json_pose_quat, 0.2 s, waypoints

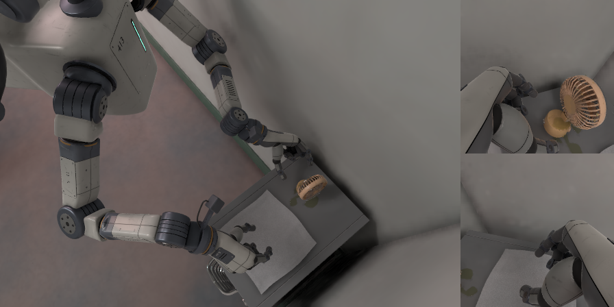R 446 -380 127, 46 45 -77, 70 -72 -1, 29, tips 15 17 124, 15 77 125, 6 44 75, -10 40 66, -21 39 60. L 529 -168 58, 45 -63 -63, -83 -56 -3, 46, tips 15 -5 125, 15 -88 125, 6 -44 74, -10 -40 66, -22 -39 60. Camera 440 -467 855, -12 38 -92, 99 13 -7
{"right": {"position": [0.446, -0.380, 0.127], "rotation": [0.130, -0.872, -0.352, -0.315], "gripper": 0.029, "thumb": [0.015, 0.017, 0.124], "index": [0.015, 0.077, 0.125], "middle": [0.006, 0.044, 0.075], "ring": [-0.010, 0.040, 0.066], "little": [-0.021, 0.039, 0.060]}, "left": {"position": [0.529, -0.168, 0.058], "rotation": [0.191, 0.795, -0.428, 0.385], "gripper": 0.046, "thumb": [0.015, -0.005, 0.125], "index": [0.015, -0.088, 0.125], "middle": [0.006, -0.044, 0.074], "ring": [-0.010, -0.040, 0.066], "little": [-0.022, -0.039, 0.060]}}

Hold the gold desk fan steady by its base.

{"right": {"position": [0.454, -0.373, 0.087], "rotation": [0.129, -0.873, -0.348, -0.316], "thumb": [0.015, 0.016, 0.125], "ring": [-0.010, 0.040, 0.065], "little": [-0.021, 0.038, 0.060]}, "left": {"position": [0.542, -0.182, 0.038], "rotation": [0.199, 0.770, -0.474, 0.377], "gripper": 0.045, "index": [0.015, -0.088, 0.126], "ring": [-0.010, -0.040, 0.067], "little": [-0.021, -0.039, 0.060]}}
